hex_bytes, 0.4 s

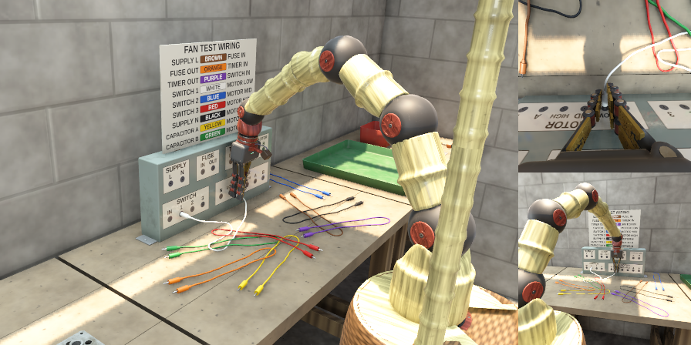R -39 608 1456, -11 99 8, -57 0 -82, 11. Base. Camera 681, 1 35 94, 100 -4 0

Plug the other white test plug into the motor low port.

78A8077F57F37B5804FFF800800800
